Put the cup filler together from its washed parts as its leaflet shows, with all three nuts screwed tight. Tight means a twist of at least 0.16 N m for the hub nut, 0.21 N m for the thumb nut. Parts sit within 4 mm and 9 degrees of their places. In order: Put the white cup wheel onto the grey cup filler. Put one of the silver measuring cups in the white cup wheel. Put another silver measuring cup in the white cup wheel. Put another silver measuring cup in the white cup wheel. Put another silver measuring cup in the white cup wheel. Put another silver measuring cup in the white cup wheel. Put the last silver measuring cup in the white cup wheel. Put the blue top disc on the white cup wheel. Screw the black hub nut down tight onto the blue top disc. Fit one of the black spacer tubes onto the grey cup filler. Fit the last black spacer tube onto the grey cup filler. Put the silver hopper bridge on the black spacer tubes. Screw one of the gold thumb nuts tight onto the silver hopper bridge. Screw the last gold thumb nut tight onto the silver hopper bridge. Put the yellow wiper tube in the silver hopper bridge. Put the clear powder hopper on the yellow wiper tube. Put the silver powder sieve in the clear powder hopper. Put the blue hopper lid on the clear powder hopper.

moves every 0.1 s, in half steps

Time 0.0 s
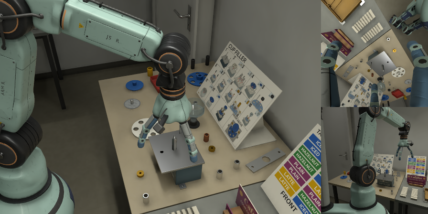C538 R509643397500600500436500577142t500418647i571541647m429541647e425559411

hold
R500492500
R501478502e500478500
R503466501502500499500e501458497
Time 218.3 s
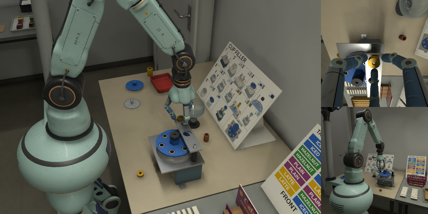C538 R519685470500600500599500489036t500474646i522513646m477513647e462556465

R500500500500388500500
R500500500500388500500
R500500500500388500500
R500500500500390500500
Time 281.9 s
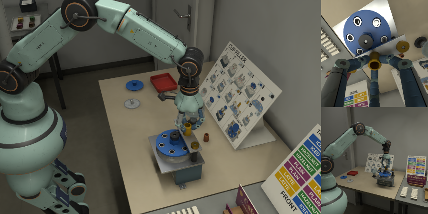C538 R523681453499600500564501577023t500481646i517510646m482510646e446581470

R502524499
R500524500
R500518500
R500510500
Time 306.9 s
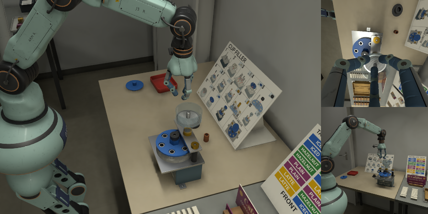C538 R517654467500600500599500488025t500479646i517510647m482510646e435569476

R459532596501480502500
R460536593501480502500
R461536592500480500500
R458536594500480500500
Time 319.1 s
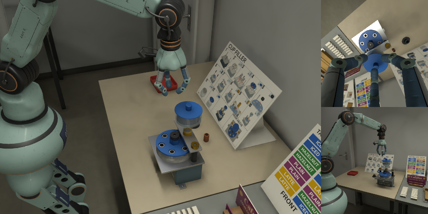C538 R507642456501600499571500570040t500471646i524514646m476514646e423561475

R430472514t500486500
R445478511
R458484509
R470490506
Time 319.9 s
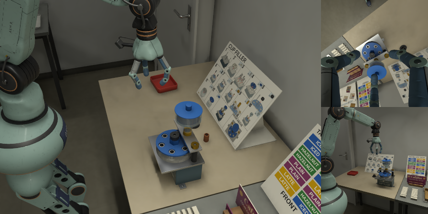C538 R492636459500600499571500570070t500457646i537522646m463521646e409554478

hold
hold
hold
hold
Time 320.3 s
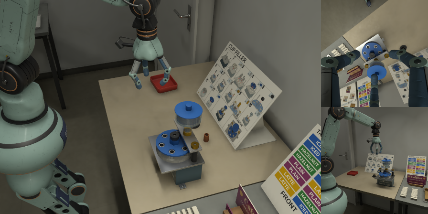C538 R492636459500600499571500570070t500457646i537522646m463521646e409554478

hold
hold
hold
hold
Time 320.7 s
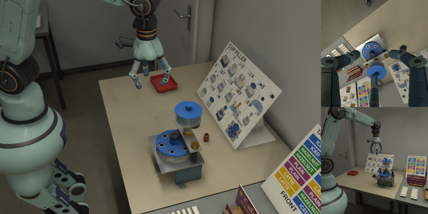C538 R492636459500600499571500570070t500457646i537522646m463521646e409554478

done
